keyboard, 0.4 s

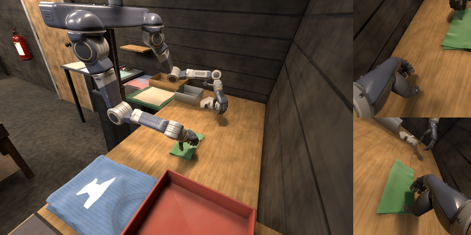R 81 603 636, 4 99 11, 65 -11 75, 48, tips 15 15 124, 21 78 126, 4 78 126, -12 78 122, -28 81 109. L 306 564 956, -8 100 4, -44 -8 89, 43, tips 14 -18 124, 21 -76 125, 4 -76 126, -13 -76 121, -28 -78 109. Base. Camera 1469, 3 55 83, 100 -5 0

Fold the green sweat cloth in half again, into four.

R> a26 f3 s7 k1 q11 l2 L> a5 r5 w27 i1 e7 l1 thumb 1 1 0 ring 0 -1 0
